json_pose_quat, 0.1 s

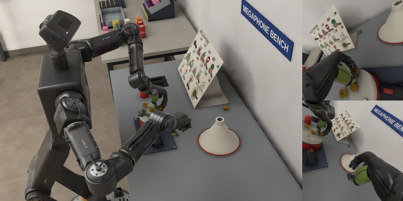R 448 -223 202, 14 15 -98, 70 68 21, 19, tips 15 30 124, 24 64 125, 6 64 125, -10 40 66, -21 39 59. L 423 73 120, -1 0 -100, -89 -46 0, 19, tips 15 -26 124, 24 -59 125, 6 -61 126, -10 -40 66, -21 -39 59. Base. Camera 225 -1281 1163, 9 80 -59, 98 -17 -8
{"right": {"position": [0.448, -0.223, 0.202], "rotation": [0.037, 0.385, 0.917, 0.099], "gripper": 0.019, "thumb": [0.015, 0.030, 0.124], "index": [0.024, 0.064, 0.125], "middle": [0.006, 0.064, 0.125], "ring": [-0.010, 0.040, 0.066], "little": [-0.021, 0.039, 0.059]}, "left": {"position": [0.423, 0.073, 0.120], "rotation": [0.001, 0.853, -0.521, -0.003], "gripper": 0.019, "thumb": [0.015, -0.026, 0.124], "index": [0.024, -0.059, 0.125], "middle": [0.006, -0.061, 0.126], "ring": [-0.010, -0.040, 0.066], "little": [-0.021, -0.039, 0.059]}, "base": [0.000, 0.000, 0.000]}

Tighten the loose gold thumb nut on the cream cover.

{"right": {"position": [0.448, -0.223, 0.203], "gripper": 0.020, "thumb": [0.015, 0.029, 0.124]}, "left": {"position": [0.423, 0.073, 0.119], "rotation": [0.004, 0.741, -0.671, -0.001], "gripper": 0.016, "thumb": [0.015, -0.027, 0.124], "index": [0.024, -0.054, 0.125], "middle": [0.007, -0.062, 0.126]}}
